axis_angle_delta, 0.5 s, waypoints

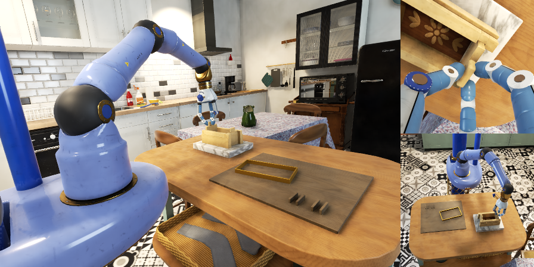R 614 201 120, 2 -10 -100, 3 99 -10, 13, tips 0 -12 148, 14 9 147, -13 9 147. Base. Camera -56 -489 299, 64 73 -23, 74 -67 -8

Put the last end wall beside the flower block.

position: 0.0 0.0 -1.2; rotation: 0.53 -0.84 0.10 0.1; gripper: 0.0; thumb: 0.0 1.2 -0.6; index: -0.4 -0.9 -0.4; middle: 0.4 -1.0 -0.4
base: 0.1 0.0 0.0
